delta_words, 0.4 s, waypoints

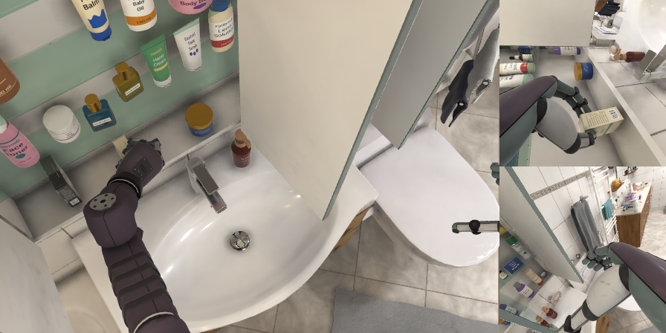R 372 783 294, -65 57 50, 64 7 76, 114, tips 15 -24 137, 21 109 141, 4 109 141, -13 110 136, -28 111 118. L -253 1019 477, -47 66 59, -78 0 -62, 25, tips 15 -20 139, 24 -60 140, 6 -61 141, -9 -36 58, -23 -35 52. Camera 1097, 0 91 41, 100 0 0

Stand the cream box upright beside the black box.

R right 0 L left 66 down 3 near 38 cw 2 close 15t499487498i499505498m500508497r500500500l500499500
